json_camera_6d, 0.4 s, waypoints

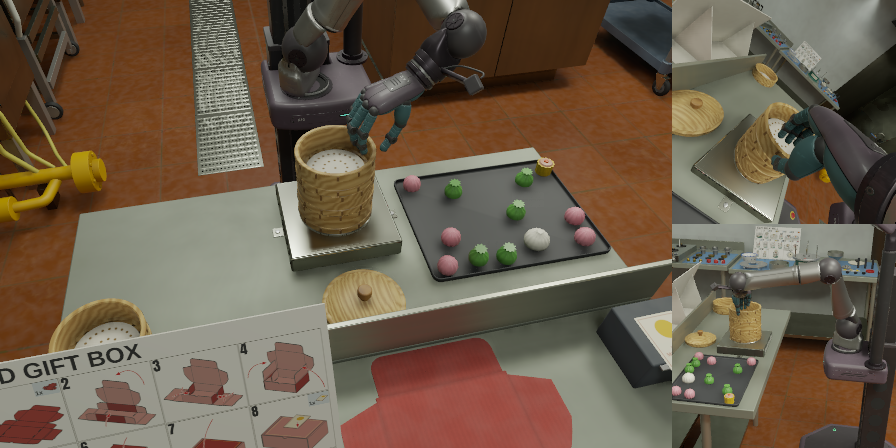R 69 -142 924, -22 74 64, -90 10 -43, 29, tips 15 24 124, 21 69 126, 4 68 125, -12 69 122, -27 70 109. Base. Camera 775, 0 -69 -72
{"arm": {"position": [0.069, -0.142, 0.924], "rotation": [0.380, 0.670, -0.637, -0.898, 0.101, -0.429], "gripper": 0.029, "thumb": [0.015, 0.024, 0.124], "index": [0.021, 0.069, 0.126], "middle": [0.004, 0.068, 0.125], "ring": [-0.012, 0.069, 0.122], "little": [-0.027, 0.070, 0.109]}, "base": [0.000, 0.000, 0.000]}

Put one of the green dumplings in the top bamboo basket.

{"arm": {"position": [0.068, -0.165, 0.898], "rotation": [0.380, 0.671, -0.637, -0.898, 0.101, -0.429], "gripper": 0.029, "thumb": [0.015, 0.024, 0.124], "index": [0.021, 0.069, 0.126], "middle": [0.004, 0.068, 0.125], "ring": [-0.012, 0.069, 0.122], "little": [-0.027, 0.071, 0.109]}, "base": [0.000, 0.000, 0.000]}
